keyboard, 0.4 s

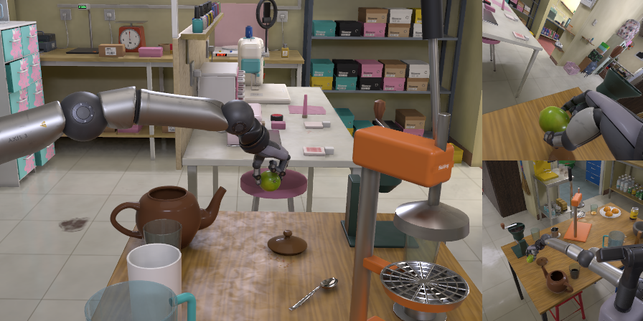R 68 420 1165, -5 97 25, 91 -5 40, 26, tips 13 13 104, 12 65 105, 5 38 53, -8 36 47. Camera 548, 0 31 95, 100 -1 0

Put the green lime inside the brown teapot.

> a70 r47 s16 k5 q9 l2 x15
